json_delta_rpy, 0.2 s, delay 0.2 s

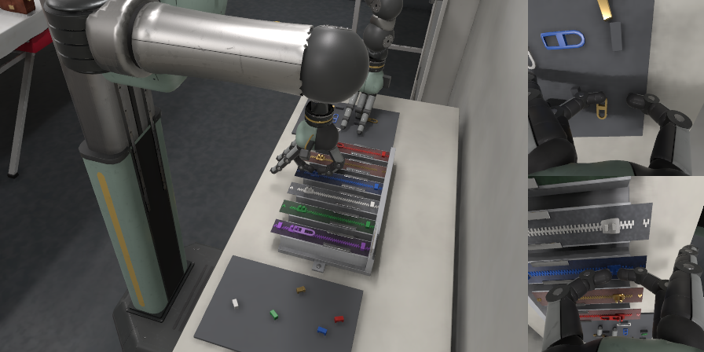R 372 26 54, 1 0 -100, -100 0 -1, 6, tips 0 -15 129, 23 91 138, 0 9 131, -23 91 139. L 436 365 8, -2 -4 -100, 17 98 -4, 26, tips 0 23 129, 23 -103 129, 0 -21 131, -23 -100 131. Base. Camera 511 -760 761, -23 70 -67, 95 31 0

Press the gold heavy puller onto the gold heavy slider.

{"right": {"grip": 0.00}, "left": {"position": {"x": 1.8, "y": -0.4, "z": 1.8}}}
